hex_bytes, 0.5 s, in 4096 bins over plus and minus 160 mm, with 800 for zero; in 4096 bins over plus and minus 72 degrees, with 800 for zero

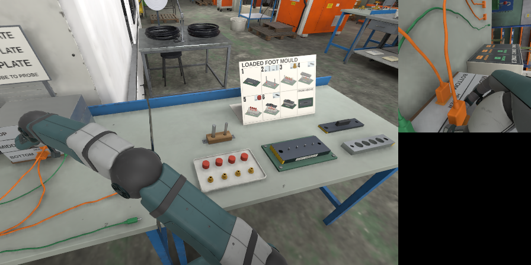R -574 477 470, -15 73 67, -96 6 -28, 18, tips 22 24 124, 16 70 126, 7 45 63. Base. Head -15 42. Camera 575, 0 67 74, 100 0 0

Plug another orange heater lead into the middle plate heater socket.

90A81D7157DE7FD7DDBB37C17D780D7ED83F8027F87E988E7FC800801800800
